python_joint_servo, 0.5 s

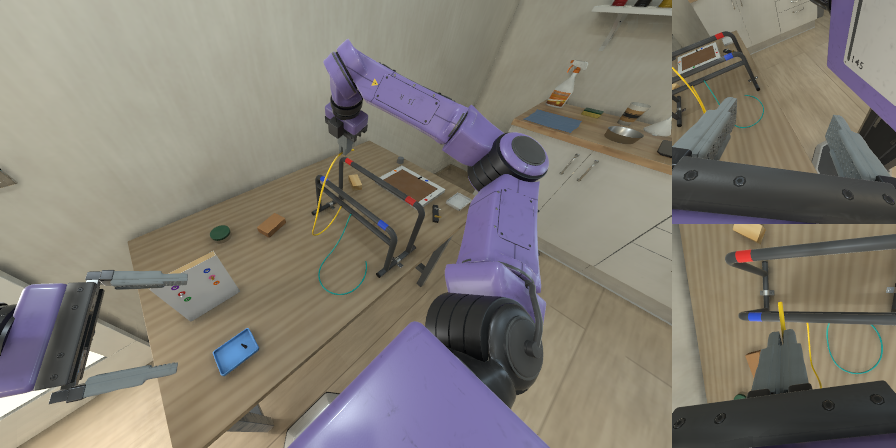R joints 127 65 74 92 44 123 61, 542 -431 365, 26 -24 -94, -96 -17 -22, 3. L joints 102 66 97 127 134 70 -97, 324 47 380, -29 -84 -47, -82 47 -33, 94. Torso joints 755. Camera 112 -50 671, 53 -43 -73, -63 -78 0
right.servo_j([2.215, 1.141, 1.294, 1.599, 0.759, 2.150, 1.069])
right.gripper.move(0.003)
left.servo_j([1.781, 1.149, 1.693, 2.218, 2.336, 1.218, -1.685])
left.gripper.move(0.094)
torso.move(0.755)

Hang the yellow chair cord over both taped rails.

right.servo_j([2.430, 1.354, 1.234, 1.497, 0.631, 2.279, 0.799])
right.gripper.move(0.000)
left.servo_j([1.781, 1.149, 1.692, 2.218, 2.335, 1.218, -1.685])
